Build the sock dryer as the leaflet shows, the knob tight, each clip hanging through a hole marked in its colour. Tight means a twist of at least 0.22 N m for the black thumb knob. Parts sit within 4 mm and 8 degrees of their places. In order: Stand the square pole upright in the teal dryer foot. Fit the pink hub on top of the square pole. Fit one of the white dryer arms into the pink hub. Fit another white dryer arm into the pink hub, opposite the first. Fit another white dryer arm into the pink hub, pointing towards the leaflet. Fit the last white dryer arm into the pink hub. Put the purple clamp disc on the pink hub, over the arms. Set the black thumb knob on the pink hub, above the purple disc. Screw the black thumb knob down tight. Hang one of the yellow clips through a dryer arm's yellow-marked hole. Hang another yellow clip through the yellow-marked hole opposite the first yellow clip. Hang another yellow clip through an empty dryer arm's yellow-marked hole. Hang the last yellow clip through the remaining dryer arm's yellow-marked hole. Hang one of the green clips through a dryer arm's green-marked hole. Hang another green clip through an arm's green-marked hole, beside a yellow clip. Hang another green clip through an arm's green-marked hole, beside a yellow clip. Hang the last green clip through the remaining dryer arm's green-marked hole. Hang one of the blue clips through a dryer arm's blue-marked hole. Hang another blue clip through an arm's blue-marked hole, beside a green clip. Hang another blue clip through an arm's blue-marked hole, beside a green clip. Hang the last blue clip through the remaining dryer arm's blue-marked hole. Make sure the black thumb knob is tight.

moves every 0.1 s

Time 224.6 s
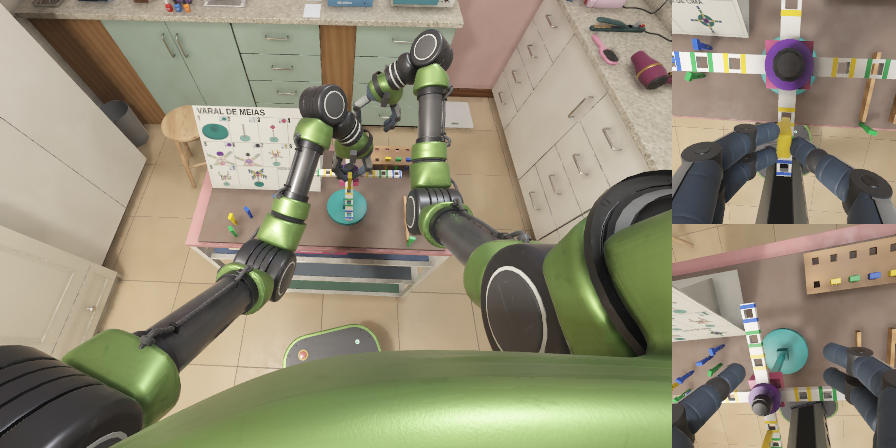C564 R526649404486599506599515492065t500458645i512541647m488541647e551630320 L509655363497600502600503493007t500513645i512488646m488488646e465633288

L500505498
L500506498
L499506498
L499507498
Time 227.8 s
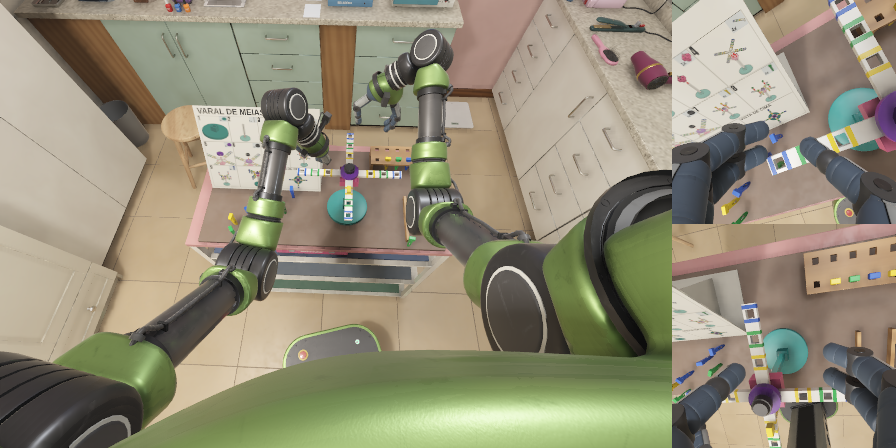C564 R527649404486599506599515492065t500458645i512541647m488541647e551630320 L481660385491588546580534450026t500522645i512479647m488479647e455635289

L463507519511521511500
L464509516510522512500
L465510515509522512500
L466512512508522512500
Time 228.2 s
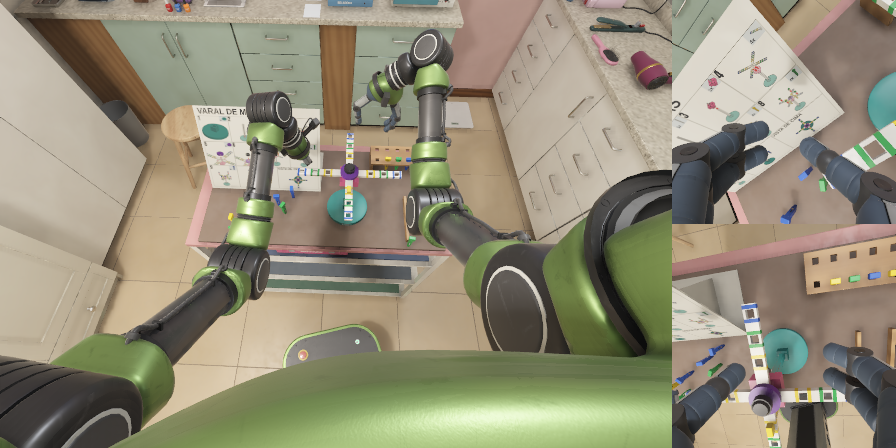C564 R527649404486599506599515492065t500458645i512541647m488541647e551630320 L470663391493581558561549438026t500522645i512479647m488479647e452636288

L467513510507522512500
L469514507506523512500
L470514506505523512500
L471514504504523511500
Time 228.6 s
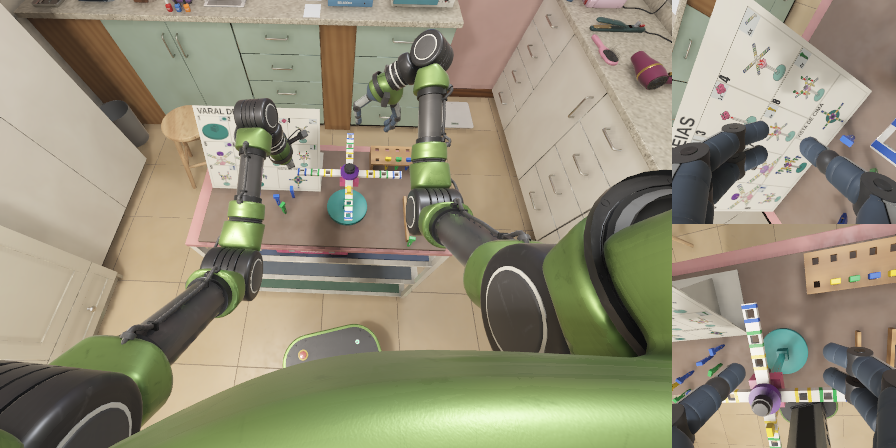C564 R527649404486599506599515492065t500458645i512541647m488541647e551630320 L460667394498577564537560429026t500522645i512479647m488479647e448637288

L472515502503523511500
L474516499502524511500
L475516497501524512500
L476516495500524512500
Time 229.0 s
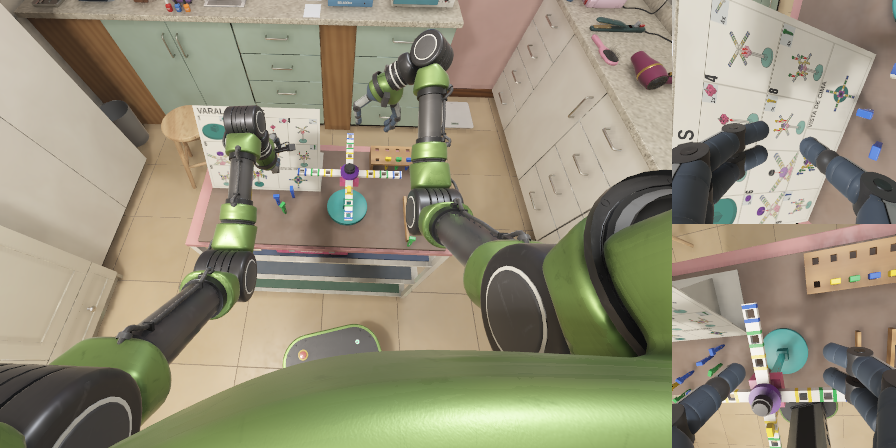C564 R527649404486599506599515492065t500458645i512541647m488541647e551630320 L452672395505576565510565424026t500522645i512479647m488479647e445637287

L476516493499524511500
L478516491498524511500
L478517489497524511500
L479517488496523511500
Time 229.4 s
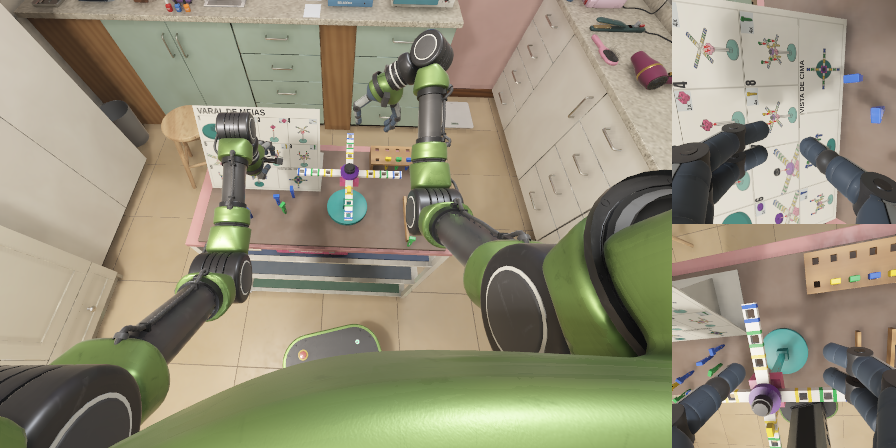C564 R527649404486599506599515492065t500458645i512541647m488541647e551630320 L446677393512578562485563424026t500522645i512479647m488479647e443638286

L479516487496523510500
L480515486496523510500
L480515485495524510500
L481515483494524510500
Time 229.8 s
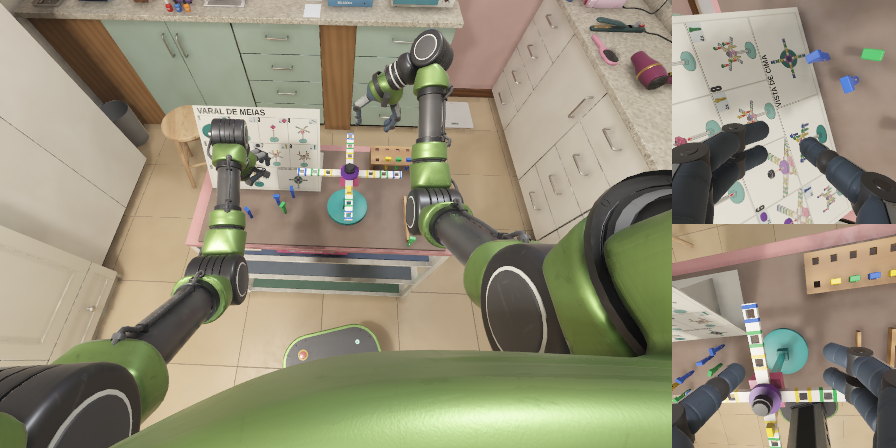C564 R527649404486599506599515492065t500458645i512541647m488541647e551630320 L439683388519583553456555429026t500522645i512479647m488479647e441639285

L481515483494524510500
L481515482494523510500
L481514481493523510500
L481514480493523510500
